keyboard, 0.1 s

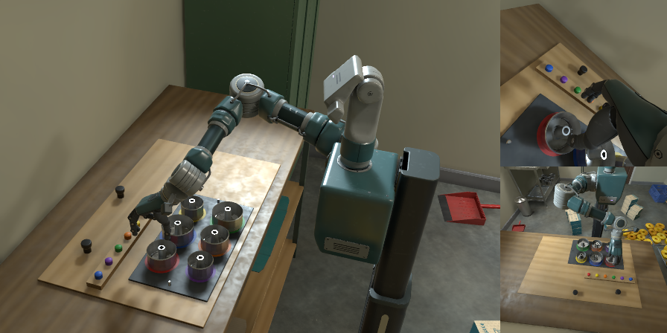R -225 1022 1118, 1 100 -1, -97 1 24, 75, tips 16 3 124, 23 93 126, 6 93 125, -10 41 66, -22 39 59. Base. Camera 1135, 2 58 82, 100 -4 0

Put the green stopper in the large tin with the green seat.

> a21 f2 w4 x18 thumb 0 5 0 index 0 -5 0 middle 0 -4 0
